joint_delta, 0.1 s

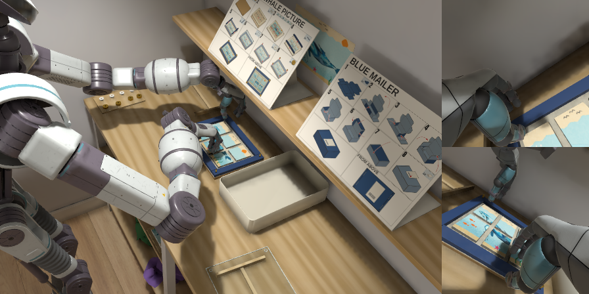R joints 59 32 -75 106 13 -77 75, 658 -14 70, 9 0 -100, 100 -1 9, 38, tips 21 29 153, 34 87 155, 9 87 155. L joints 56 19 -41 70 24 -67 29, 867 133 74, -5 0 -100, -100 2 5, 38, tips 21 -29 153, 34 -87 155, 10 -87 154. Torso joints 547. Base. Camera -12 -1177 1342, 39 62 -68, 87 -50 5

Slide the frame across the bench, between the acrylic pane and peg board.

R497498500495497502502499t500500500i500500500m500500500 L500499496496500505502499t500500500i500500500m500500500 B500500500
